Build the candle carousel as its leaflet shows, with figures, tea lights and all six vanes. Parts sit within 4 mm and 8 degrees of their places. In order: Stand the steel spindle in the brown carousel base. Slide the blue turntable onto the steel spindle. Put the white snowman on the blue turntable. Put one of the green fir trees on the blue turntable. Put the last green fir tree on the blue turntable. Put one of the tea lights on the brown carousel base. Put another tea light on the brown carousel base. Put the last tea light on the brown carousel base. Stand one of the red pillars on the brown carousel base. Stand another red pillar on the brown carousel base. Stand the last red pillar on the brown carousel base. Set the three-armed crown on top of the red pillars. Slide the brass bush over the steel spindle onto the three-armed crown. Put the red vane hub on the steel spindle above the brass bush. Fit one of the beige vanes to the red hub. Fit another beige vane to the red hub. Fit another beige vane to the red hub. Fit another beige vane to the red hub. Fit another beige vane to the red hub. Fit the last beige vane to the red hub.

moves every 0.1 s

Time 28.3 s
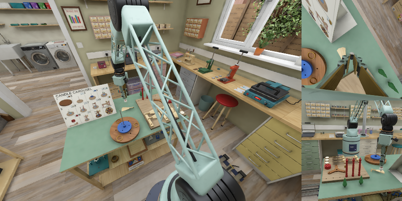C541 R433657453500600501527499596013e480498376

R463488449499479499500
R464488448499478500500
R469488446498478500500
R474488443497477500500
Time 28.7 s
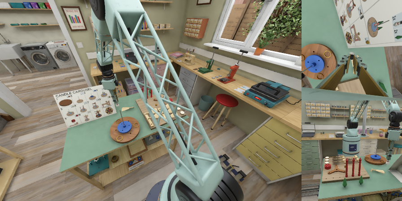C541 R419652431501600502495498600013e472490361

R483489439497476500500
R494491437498475500500
R508494437498475500500
R519496439497475500500
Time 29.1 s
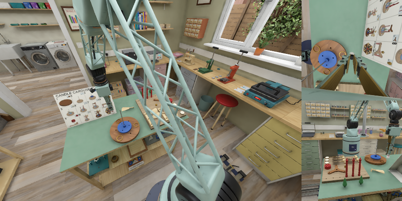C541 R418649404500600503459498591013e471479345

R529498442497476500500
R535498445497478499500
R538499447497479499500
R537501450497480498500
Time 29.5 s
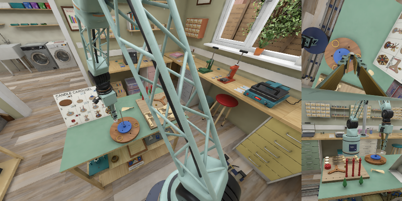C541 R432648380499600502431497573013e479468332

R532506457497482498500
R525510466497485498500
R515515481497491498500
R507515492498496498500
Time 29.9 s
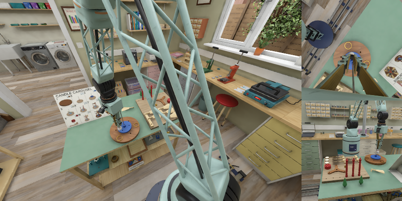C541 R441653368500600501419499559013e481464327

R502510499
hold
hold
R504502504500499501500
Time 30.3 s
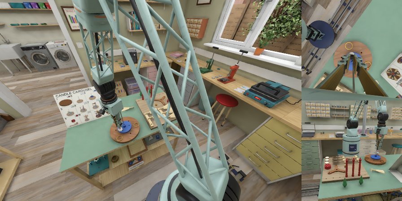C541 R441655368501600500419501558013e480466329

R507503508
R507503508500500501500
R504503505
R501504502
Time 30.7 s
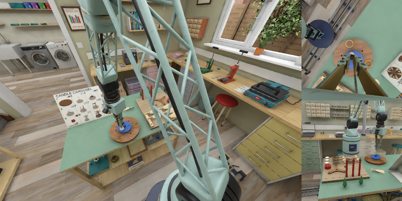C541 R443656371499600499418500558013e481466332

R500506501
R500508500
R500510500
R500508500
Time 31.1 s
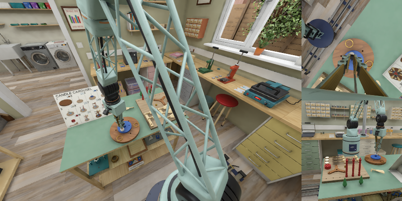C541 R443660371500600500418500558013e479468334

R500503500
hold
hold
hold
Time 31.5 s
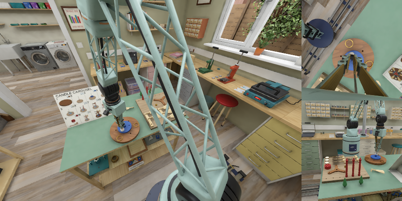C541 R443660371500600500418500558013e479469334

R500500500500500500519
hold
hold
hold
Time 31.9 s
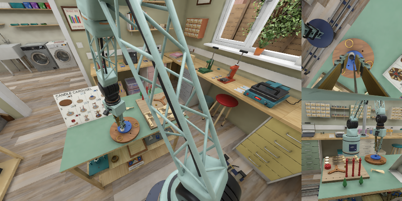C541 R443660371500600500418500558032e479469334

hold
hold
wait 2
R497494496
R494486491
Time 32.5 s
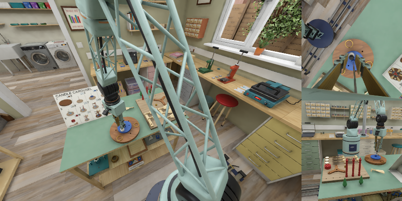C541 R443658370500600500418500558032e479468333

R488474487500501500500
R482466488500503500500
R478463500500507500500
R478468516499510500500
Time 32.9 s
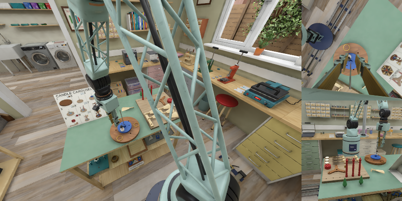C541 R435644368500600501423499564032e483462323

R480480537498514500500
R483489552499517500500
R485497560499518500500
R487500562500517500516
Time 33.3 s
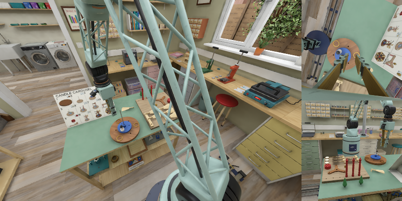C541 R428639389500600498440502580032e482466331

R489501563501517500500
R491502563502518501500
R494503564503518501500
R498505564503518501500
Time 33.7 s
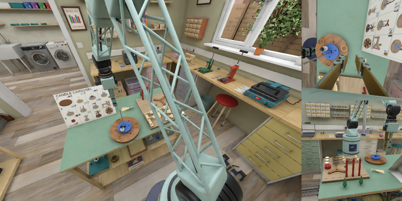C541 R425640416500600498463502593039e479475346

R504507563502519500500
R510508563502519500500
R515510561503519501500
R520511560503519501500
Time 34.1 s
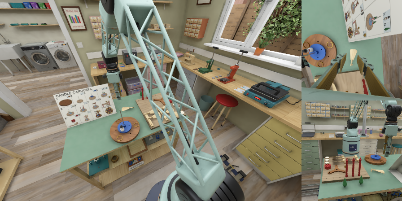C541 R430643441500600498490502599048e480486362

R526513557503519500500
R531515555503519500500
R536516551503518500500
R539516550502518500500
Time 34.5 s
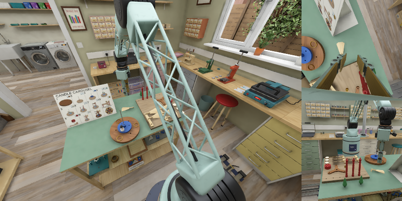C541 R443649463500600498517502598048e486496376

R540517548502518500500
R540517547503517500500
R540517546503517500500
R540517546502517499500
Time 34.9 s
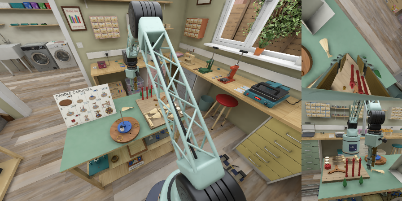C541 R460655483499600499542502591048e494506389

R537516542502515499500
R531513535502513499500
R522509525502509500500
R514506516502506500500
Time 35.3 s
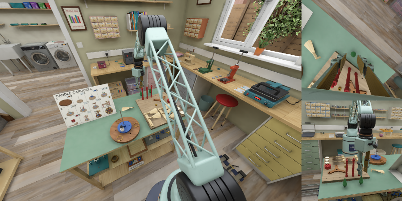C541 R471660496499600498557502582048e501516399

R507504507502503499500
hold
hold
hold
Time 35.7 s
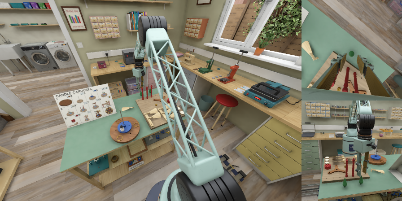C541 R473660497500600500558500582048e502517400

R500504500
R500510500
R500517500
R500522499
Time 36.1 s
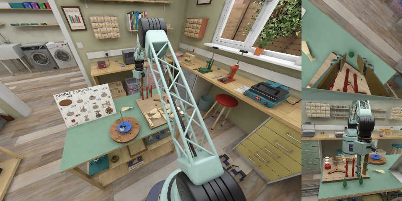C541 R473665497500600500558500582048e502518401

R500524499
R500524500
R500518500
R500512500
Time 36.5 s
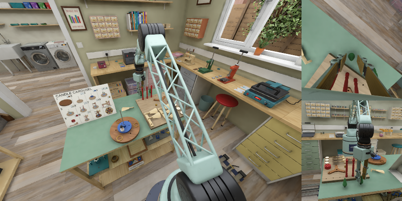C541 R473674497500600500558500582048e501523403

hold
hold
hold
R500500500501500500468
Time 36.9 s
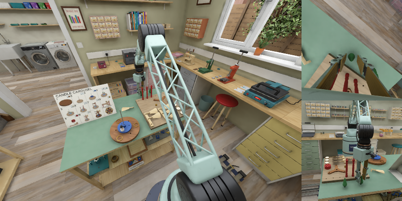C541 R473675497500600500558500582048e501524404

hold
R500500499500500500500
R500500500
hold
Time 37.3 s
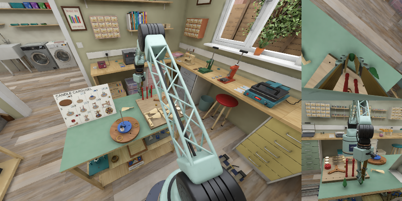C541 R473675497500600500558500582024e501524403

hold
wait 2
R500492500500500500490
R499483498
R497471492
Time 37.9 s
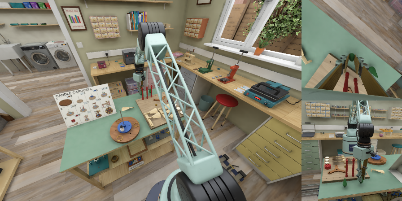C541 R472672497500600501558500582024e501521402

R495466484
R490471469
R485481455
R482491446
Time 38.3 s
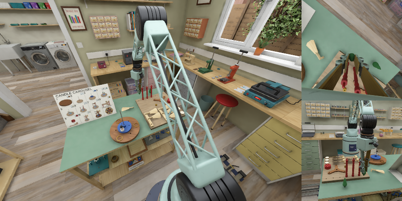C541 R468661484500600502558499581024e499507392

R481494443
R481497443
R481497442
R481497442
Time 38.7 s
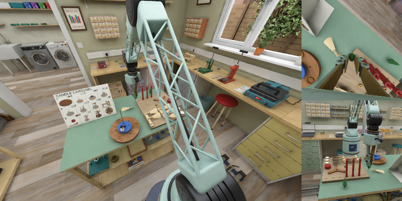C541 R460659460500600503558498581024e494494378

R481497442
R481497442
R481497442
R481498442
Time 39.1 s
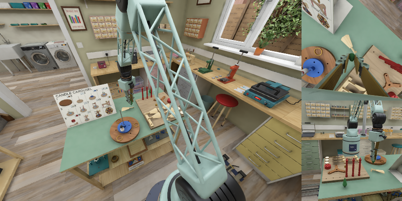C541 R452657435500600503558498581024e489484365

R480498442
R480497442
R481497442
R481497443
